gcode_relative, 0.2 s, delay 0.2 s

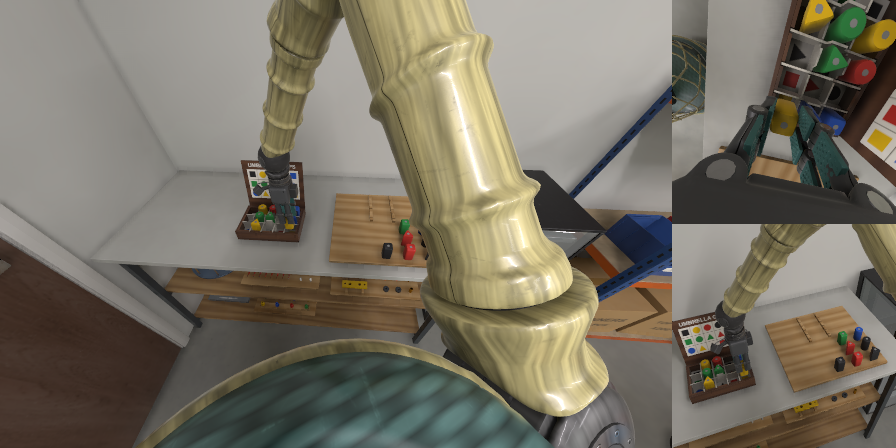R 719 -110 113, 1 -1 -100, 88 -47 2, 30. Base. Head -24 46. Camera 124 -33 660, 64 -28 -72, -41 -91 0

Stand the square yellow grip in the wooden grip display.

G91 G1 X0.2 Y0.1 Z-12.1 A0.0 B0.0 C0.0 S0.4
